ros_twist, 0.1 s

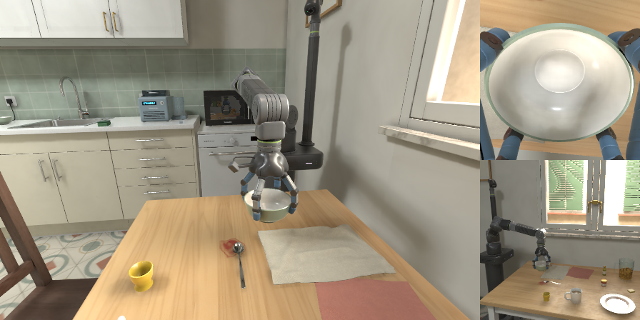R 589 -198 100, 0 0 -100, -82 58 0, 118, tips 0 -70 147, 65 -1 146, 0 64 147, -65 0 146. Camera 1134 -324 401, -95 9 -30, 10 99 -2

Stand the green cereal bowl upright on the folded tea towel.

twist: {linear: {x: 0.139, y: 0.180, z: 0.007}, angular: {x: 0.00, y: 0.00, z: 0.00}}
gripper: {position: 0.103}
thumb: {thumb_x: 0.000, thumb_y: 0.000, thumb_z: 0.000}
index: {index_x: 0.000, index_y: 0.000, index_z: 0.000}
middle: {middle_x: 0.000, middle_y: 0.000, middle_z: 0.000}
ring: {ring_x: 0.000, ring_y: 0.000, ring_z: 0.000}
